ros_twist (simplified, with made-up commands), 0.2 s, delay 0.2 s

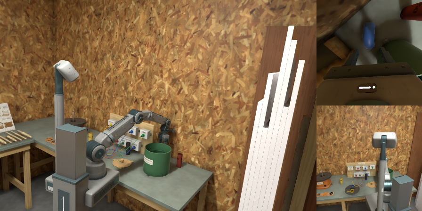R 681 -242 127, -4 3 -100, -64 -77 1, 66. Base. Camera -1053 -821 892, 91 34 -22, 37 -93 8

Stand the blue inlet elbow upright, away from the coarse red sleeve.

twist: {linear: {x: 0.000, y: 0.000, z: 0.000}, angular: {x: 0.00, y: 0.00, z: 0.00}}
gripper: {position: 0.066}
cmd_vel: {linear: {x: 0.000, y: 0.000}, angular: {z: 0.00}}
